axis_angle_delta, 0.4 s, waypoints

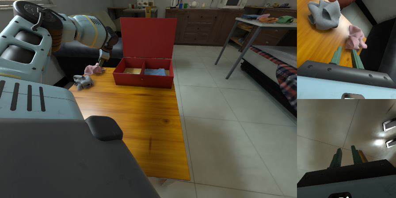R 445 -272 438, 0 1 -100, -97 26 1, 30. L 452 792 647, -36 49 -79, 41 85 35, 31. Base. Head 50 45. Camera 280 62 956, 45 54 -71, 77 -64 0

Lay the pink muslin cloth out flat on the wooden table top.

right position: 0.0 0.0 0.0
left position: 0.0 1.3 -1.8; rotation: -0.14 0.68 -0.72 25.5; gripper: 2.8
base: 0.0 0.0 0.0
head: -0.1 0.0
